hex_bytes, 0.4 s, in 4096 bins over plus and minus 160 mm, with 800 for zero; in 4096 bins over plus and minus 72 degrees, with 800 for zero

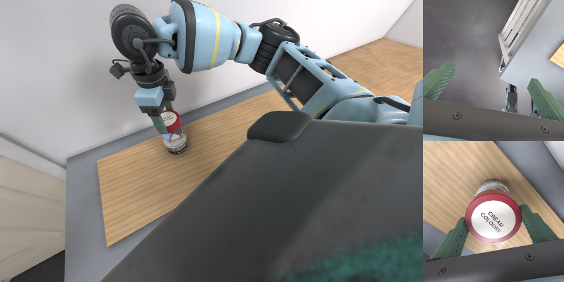R -133 299 295, 1 100 0, 5 0 100, 76. L -386 253 -141, 1 100 0, 70 0 72, 110. Base. Head -46 54. Camera 1251, 0 81 58, 100 0 0

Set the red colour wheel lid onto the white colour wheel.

82D7F08038017FD7D061D800800800800800800000800800800800800
